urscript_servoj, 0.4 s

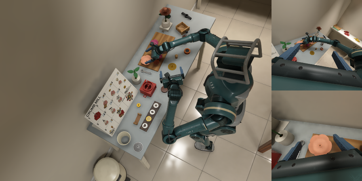R joints 53 47 -60 88 -138 43 31, 652 -248 86, 76 19 -62, 25 -97 1, 108. L joints 67 33 -21 127 -90 80 21, 374 45 439, 32 -87 -37, -92 -38 12, 110. Torso joints 425. Base. Camera 196 732 1635, 26 -38 -89, -94 -30 -15
servoj([0.9278, 0.8153, -1.0529, 1.5325, -2.4139, 0.7450, 0.5332]) # right
rq_move(4) # right
servoj([1.1744, 0.5691, -0.3611, 2.2181, -1.5689, 1.4002, 0.3682]) # left
rq_move(0) # left
set_torso([0.425])
set_base([0.000, 0.000, 0.0000])

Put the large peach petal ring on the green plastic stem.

servoj([0.9011, 0.8258, -1.0556, 1.5181, -2.4128, 0.7013, 0.5164]) # right
